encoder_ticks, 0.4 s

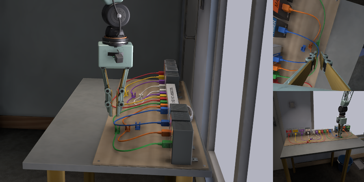R joints -18 48 116 0 16 -81, 682 210 876, 0 0 -100, -99 -14 0, 12. Torso joints 222. Base. Camera 820 -1160 1330, -4 96 -27, 100 5 3
1845,2592,3369,2052,2231,1132,12,222,0,0,2048

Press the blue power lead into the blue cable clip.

1845,2622,3365,2056,2205,1129,12,222,0,0,2048
